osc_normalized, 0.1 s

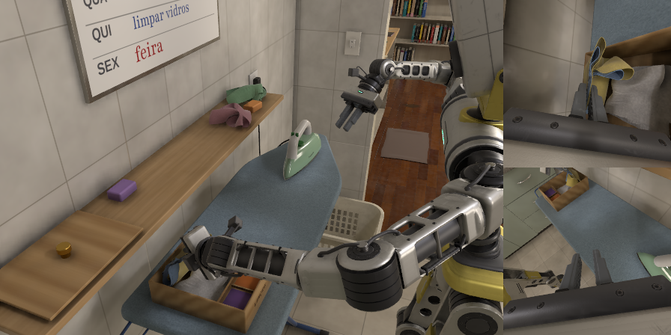R 361 -221 1138, 41 62 -67, 84 -55 0, 20. L 632 286 995, 66 -49 -56, -57 15 -81, 6. Base. Camera 236 941 1653, 30 -81 -50, -94 -33 -2

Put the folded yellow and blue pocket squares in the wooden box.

[0.000, 0.000, 0.000, 0.000, 0.000, 0.000, 0.63, -0.001, 0.002, -0.035, 0.028, 0.018, -0.023, 0.91, 0.000, 0.000, 0.000]
